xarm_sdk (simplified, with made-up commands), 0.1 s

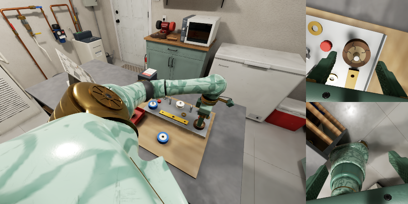R 374 -172 163, 0 0 -100, 0 -100 0, 110. L 484 328 89, 0 -1 -100, -84 -55 0, 73. Base. Head 64 42. Camera 85 75 575, 32 66 -68, 90 -44 0
right.set_servo_cartesian([374.2, -171.7, 163.3, -180.0, 0.1, 0.0])
right.set_gripper_position(850)
left.set_servo_cartesian([484.3, 328.0, 89.2, 179.8, -0.7, -56.7])
left.set_gripper_position(561)
base.move(0.0, 0.0, 0.0)
head.move(63.9, 42.5)

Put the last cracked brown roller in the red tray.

right.set_servo_cartesian([374.1, -171.6, 163.4, -180.0, 0.0, 0.0])
left.set_servo_cartesian([484.7, 328.0, 71.7, 179.8, -0.7, -56.7])
